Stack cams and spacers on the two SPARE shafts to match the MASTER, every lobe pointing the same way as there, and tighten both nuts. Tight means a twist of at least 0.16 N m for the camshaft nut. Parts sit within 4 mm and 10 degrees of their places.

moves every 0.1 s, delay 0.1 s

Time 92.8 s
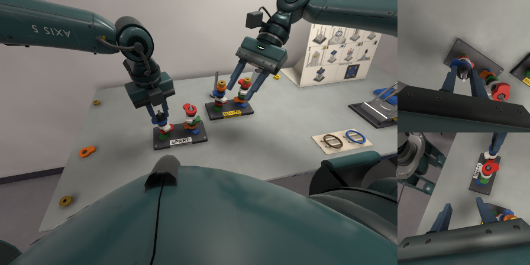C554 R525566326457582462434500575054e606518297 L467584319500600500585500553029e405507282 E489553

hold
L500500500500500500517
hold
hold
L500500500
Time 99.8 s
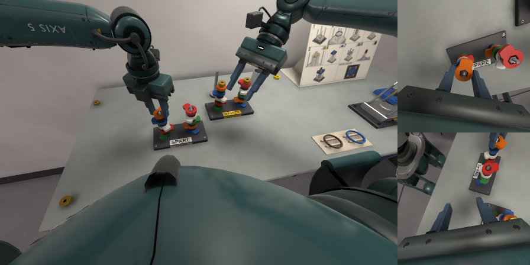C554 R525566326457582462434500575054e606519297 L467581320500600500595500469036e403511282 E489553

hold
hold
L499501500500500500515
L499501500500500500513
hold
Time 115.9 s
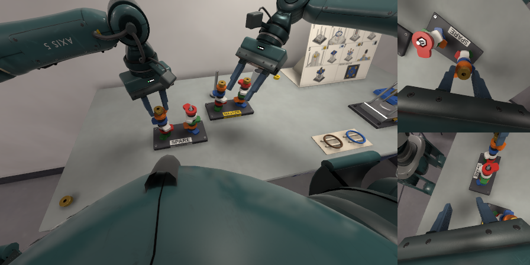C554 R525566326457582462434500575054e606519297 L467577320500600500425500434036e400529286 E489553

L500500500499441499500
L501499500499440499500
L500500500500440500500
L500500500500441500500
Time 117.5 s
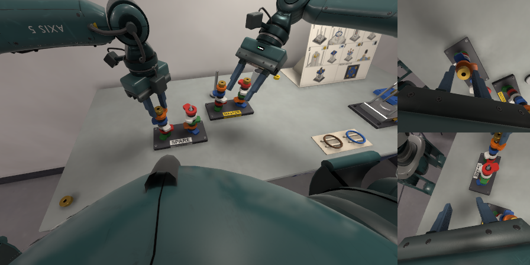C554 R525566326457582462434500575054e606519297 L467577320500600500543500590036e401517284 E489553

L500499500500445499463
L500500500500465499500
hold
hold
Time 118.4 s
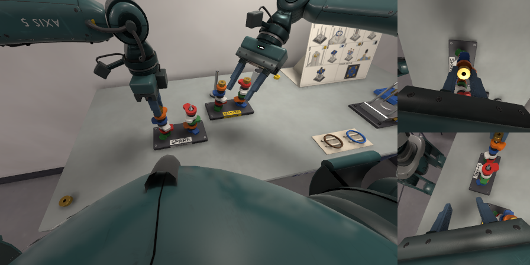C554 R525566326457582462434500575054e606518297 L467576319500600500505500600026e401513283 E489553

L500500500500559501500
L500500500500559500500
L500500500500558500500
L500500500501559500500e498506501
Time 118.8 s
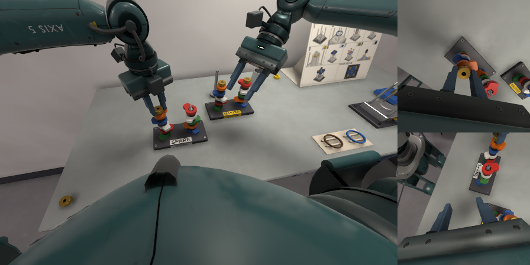C554 R525566326457582462434500575054e606518297 L467576319500600499580500560026e401518284 E489553

L500500501501559500500
L500500501501559500500
L500500501501559500500
L500500501501558501500
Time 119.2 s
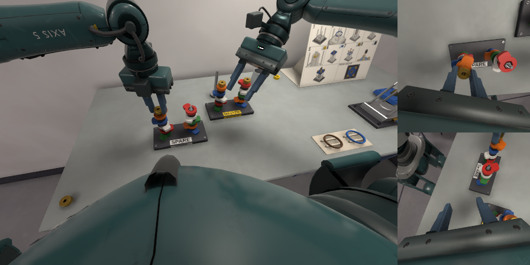C554 R525566326457582462434500575054e606519297 L467577319500600500597500477026e400522285 E489553

L500501501501559501500
L501501500500559500500
L501501500500559500500
L501501500501559500500e500505501
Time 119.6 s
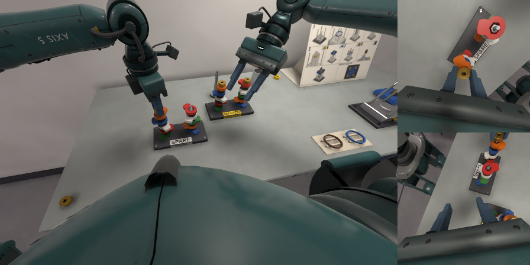C554 R525566326457582462434500575054e606519297 L467577319500600500545500411026e400525286 E489553

L500501500501559500500
L500501500500559500500
L500501500500559501500
L501501500501559501500
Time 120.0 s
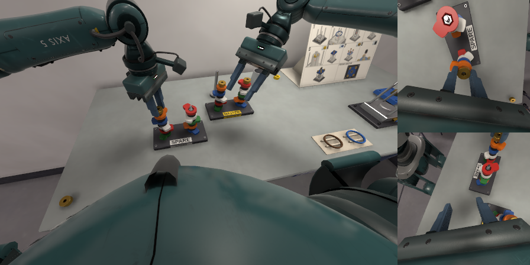C554 R525566326457582462434500575054e606519297 L467577320500600500459500409026e399528286 E489553

L501501500501559500500
L500501500500559500500e499504500
L500501500500559500500
L500501500500559500500
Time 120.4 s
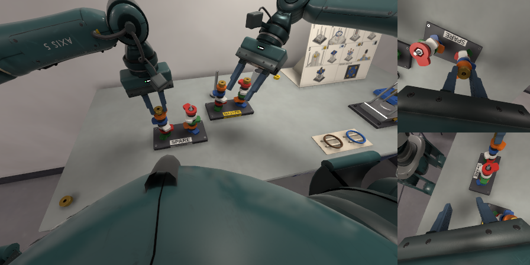C554 R525566326457582462434500575054e606519297 L467577320500600500404500473026e400530286 E489553

L500501500500559501500
L500501500501559501500
L500501500501555500500
L500501500500537500500
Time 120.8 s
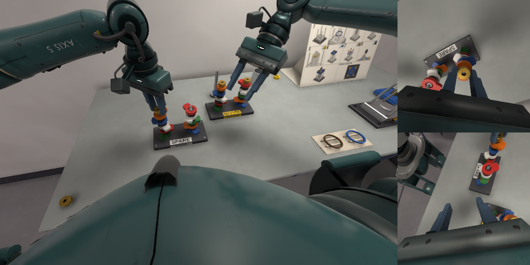C554 R525566326457582462434500575054e606519297 L467577320500600500418500557026e400532287 E489553

L500501500500518501515
L500501500500506501510
L500501500500501500500
hold
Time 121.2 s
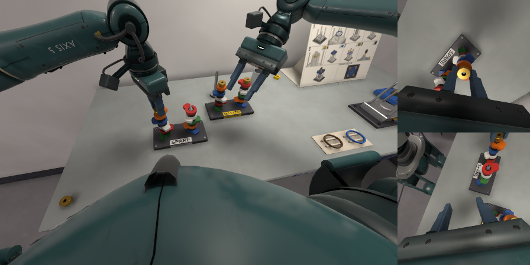C554 R525566326457582462434500575054e606519297 L467577320500600500435500576026e400533287 E489553

hold
hold
L500500500
hold
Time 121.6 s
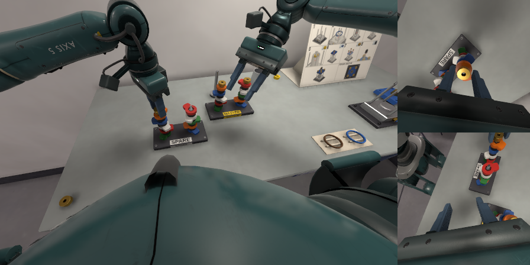C554 R525566326457582462434500575054e606519297 L467577320500600500435500576036e400533287 E489553

L500499500500496500500
L500500500500475500500e499495499
L500500500500453500500
L500500500500443500500
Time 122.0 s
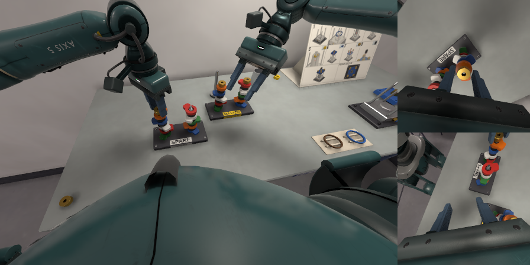C554 R525566326457582462434500575054e606519297 L467577320500600500418500557036e400533287 E489553

L500500500499441499500
L500500500499441499500
L500500500500441500500e499491498
L500500500500441500500
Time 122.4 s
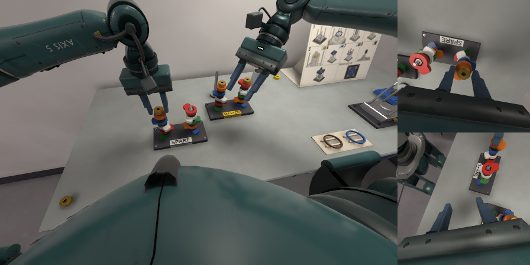C554 R525566326457582462434500575054e606519297 L467577320500600500403500474036e400531287 E489553

L500499500500440499500
L500500500500441499500
L500500500500441500500
L500500500499440500500
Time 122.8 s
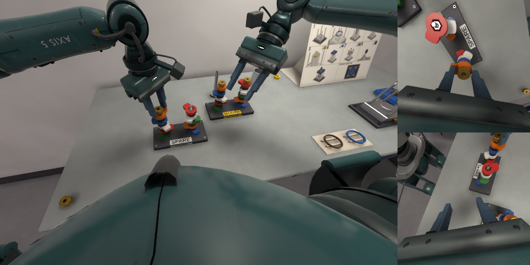C554 R525566326457582462434500575054e606519297 L467577319500600500459500409036e400528286 E489553

L500500500499440499500
L500500500500441499500e499493498
L500500500500441500500
L500500500500441500500
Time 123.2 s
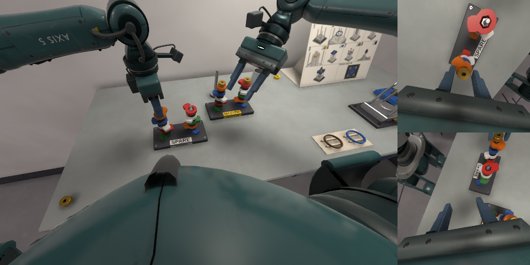C554 R525566326457582462434500575054e606519297 L467577320500600500545500411036e400526286 E489553

L500500500500441500500e500491498
L500499500500441499500
L500500500500441499500
L500500500499441499500
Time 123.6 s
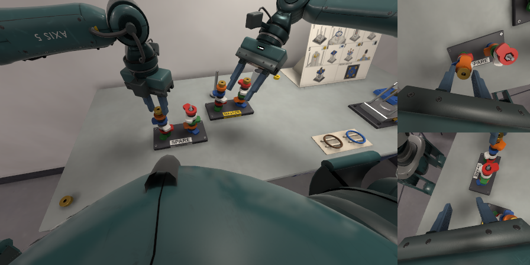C554 R525566326457582462434500575054e606519297 L467577319500600500598500478036e400523285 E489553

L500500500499440500500
L500500500500441500500e503489498
L501500500500441500500
L501500500500441499500
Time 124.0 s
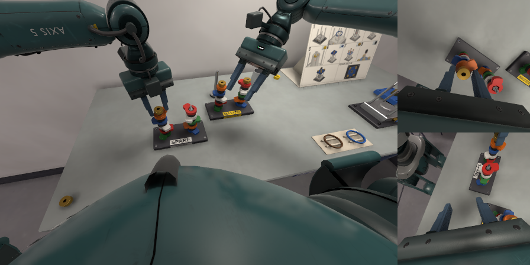C554 R525566326457582462434500575054e606518297 L467577319500600500578500562036e400519284 E489553

L500500501500441499500
L500500500499441499500
L500499500499445500463e504488498
L500499500500465500500
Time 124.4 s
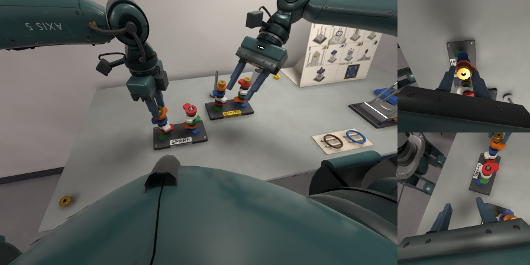C554 R525566326457582462434500575054e606519297 L467577320500600500502500600036e401515283 E489553

L500500500500487500500
hold
hold
hold
L500500500500525500500
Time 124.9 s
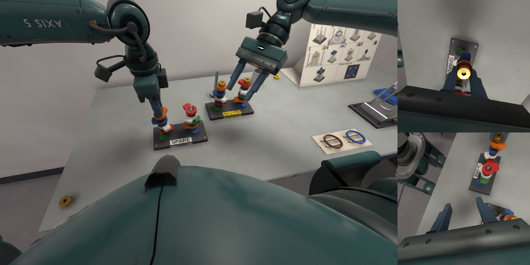C554 R525566326457582462434500575054e606519297 L467577320500600500481500598026e402513283 E489553

L500500500500549500500
L500500500500558500500
L500500500501558500500
L500501501501559501500
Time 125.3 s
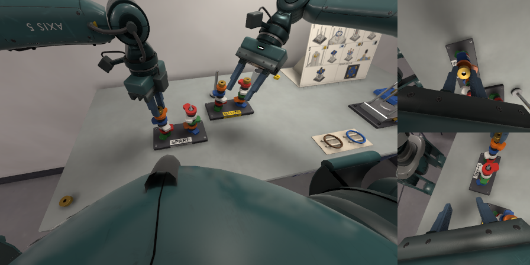C554 R525566326457582462434500575054e606519297 L467577319500600499538500593026e401517284 E489553

L500501501501559501500
L500501501501559500500
L500501501500558500500e498507501
L500501501501559500500
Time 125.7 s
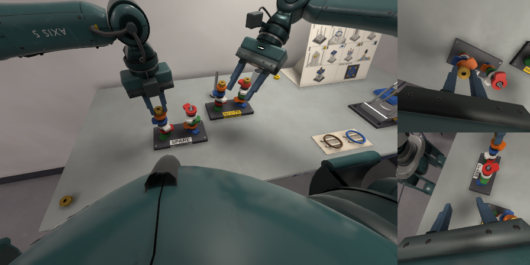C554 R525566326457582462434500575054e606519297 L467577319500600500595500530026e400521285 E489553

L500501501501559500500
L500501501501559500500
L501501501500559500500
L501501501501559500500
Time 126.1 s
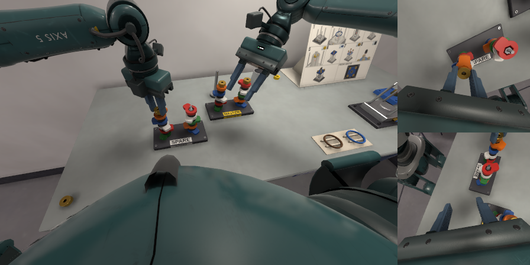C554 R525566326457582462434500575054e606519297 L467577319500600500584500446026e400524285 E489553

L501501501501558500500e500505501
L501501501501559500500
L501501500501559501500
L501501500501559500500
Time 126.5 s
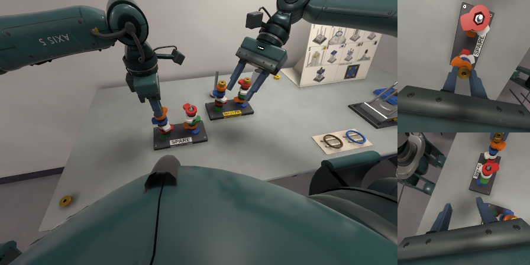C554 R525566326457582462434500575054e606519297 L467577320500600500512500401026e400527286 E489553

L501501500501559500500
L501501500500559500500
L501501500500559500500e501502501
L501501499501559500500
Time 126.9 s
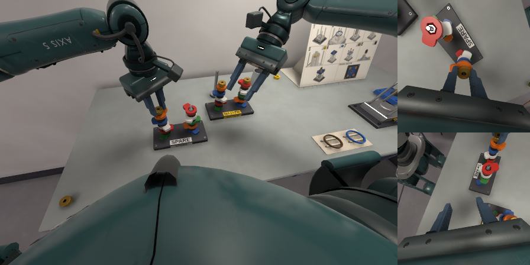C554 R525566326457582462434500575054e606519297 L467577320500600500432500427026e400530286 E489553

L501501499501559500500
L500501499500559500500
L500501499500559501500
L500501499500559501500
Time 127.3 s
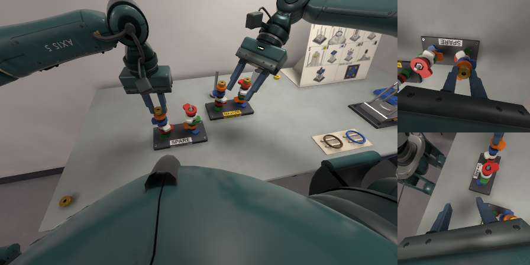C554 R525566326457582462434500575054e606519297 L467577320500600500400500506026e400531286 E489553

L500501499500556501500
L500501499500538501500
L499501499500518500515
L499501499500506500511
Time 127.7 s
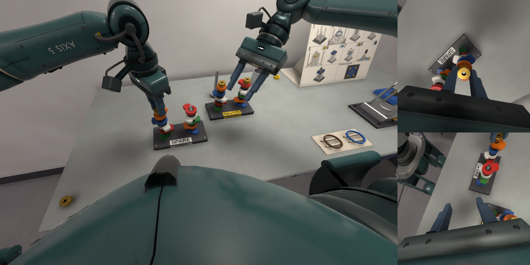C554 R525566326457582462434500575054e606519297 L467577320500600500431500573026e400533287 E489553

L500500500
hold
L500500500500495500500
L500500500500475500500
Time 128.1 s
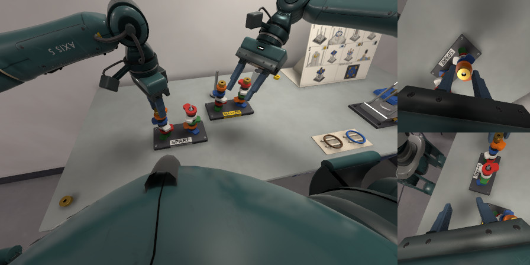C554 R525566326457582462434500575054e606519297 L467577319500600500435500576037e400533287 E489553

L500500500500454500500e500493499
L500500500500443500500
L500500500499441500500
L500500500499441499500
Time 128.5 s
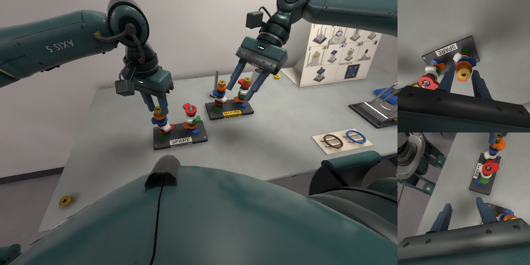C554 R525566326457582462434500575054e606518297 L467577319500600500404500528037e400531287 E489553

L500500500500440499500
L500500500500441500500
L500499500500441500500e500493499
L500500500500441499500
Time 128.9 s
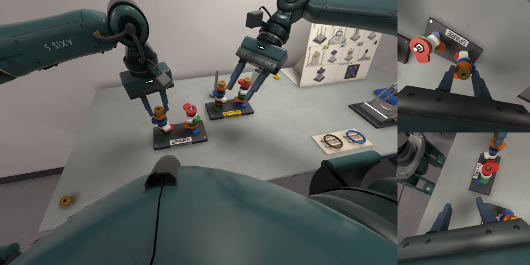C554 R525566326457582462434500575054e606518297 L467577319500600500417500444037e400530286 E489553

L500500500500441499500
L500500500499440499500
L500500500499441500500e501492499
L500500500500441500500
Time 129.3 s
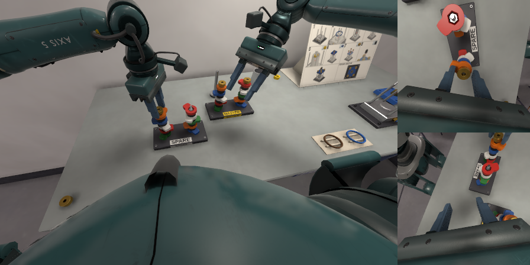C554 R525566326457582462434500575054e606519297 L467577319500600500491500400037e400528286 E489553

L500499501500441500500
L500500500500441499500
L500500500500441499500
L500500500500440500500e501490498
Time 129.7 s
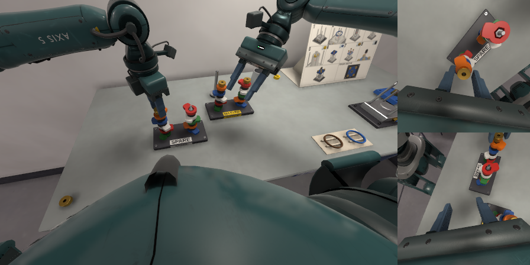C554 R525566326457582462434500575054e606518297 L467577320500600500571500430037e400525285 E489553

L500500500499440500500
L500500500499441499500
L500500500500441499500
L500500500500441500500
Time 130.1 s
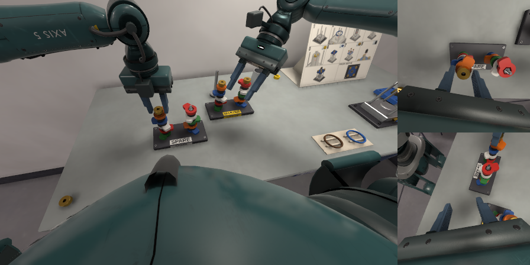C554 R525566326457582462434500575054e606518297 L467577320500600500599500511037e400521285 E489553

L500500500500441500500e502489498
L500500500499441500500
L500500500499441499500
L501500500500441499500
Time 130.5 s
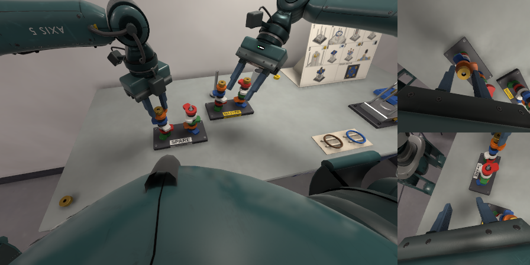C554 R525566326457582462434500575054e606519297 L467577319500600500554500584037e401518284 E489553

L500500500500445500463
L500499500500465500500
L500500500500487500500
hold
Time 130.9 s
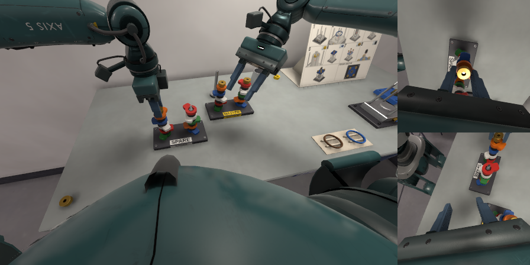C554 R525566326457582462434500575054e606519297 L467577320500600500484500599027e401515283 E489553

hold
hold
L500500500500524500500
L500500500500549500500
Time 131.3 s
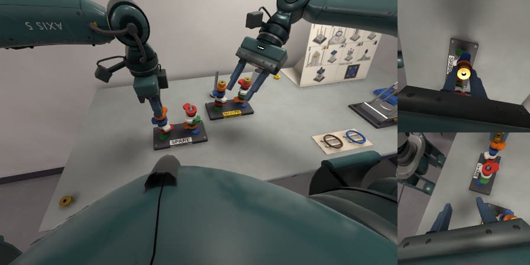C554 R525566326457582462434500575054e606519297 L467577319500600500486500599026e401514283 E489553

L500500500500558500500e499507502
L500500500500558501500
L500500500501559501500
L500500501501559500500
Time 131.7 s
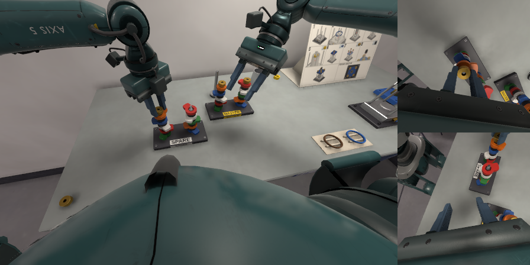C554 R525566326457582462434500575054e606519297 L467577319500600500566500576026e401518284 E489553

L500500501501559500500
L500500501501559500500
L500500501501559500500
L500500501501559500500
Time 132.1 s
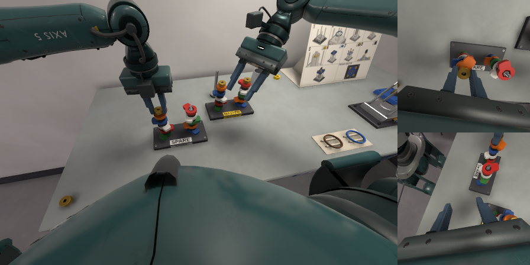C554 R525566326457582462434500575054e606519297 L467577319500600499600500497026e400522285 E489553

L500500501501559500500
L500500501501559500500e501502501
L501500501501558500500
L501500501501558500500
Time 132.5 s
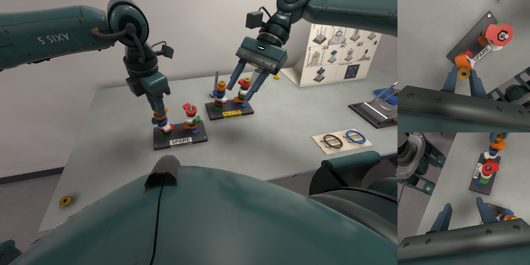C554 R525566326457582462434500575054e606519297 L467577319500600499562499421026e400525285 E489553

L501500500501559500500
L501500500501559500500
L501500500501559500500
L501500500501559500500
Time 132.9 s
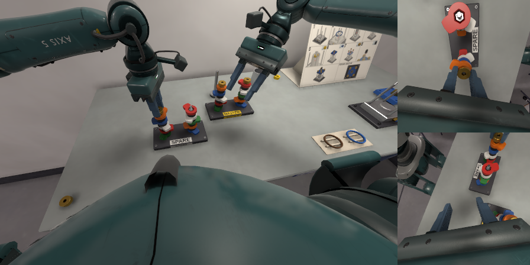C554 R525566326457582462434500575054e606519297 L467577319500600499479499402026e400527286 E489553

L501500500501559500500
L501500500501559500500
L501501500501559500500
L500501500501559500500e500501500
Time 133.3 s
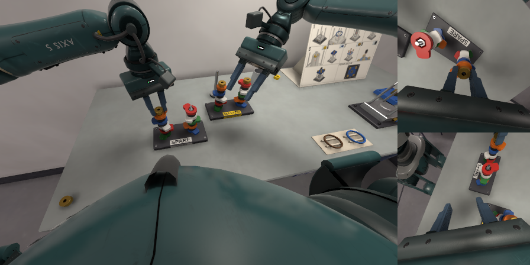C554 R525566326457582462434500575054e606519297 L467577320500600500411500454026e400530287 E489553

L500501499500559500500
L500501499500559500500
L500501499500559500500
L500501499500555500500
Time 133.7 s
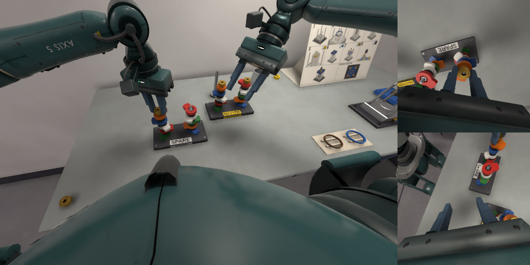C554 R525566326457582462434500575054e606519297 L467577320500600500408500539026e400532287 E489553

L500500499500537500500
L500500500500518500515
L500500500500506500511
hold
